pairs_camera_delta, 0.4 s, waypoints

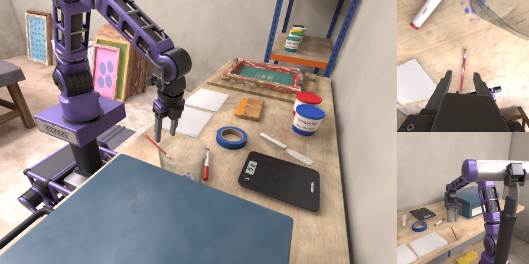R -104 9 707, -19 70 69, -76 34 -55, 44. Camera 493, 5 -82 -57

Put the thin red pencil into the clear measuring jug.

position x=-7 y=+57 z=+39
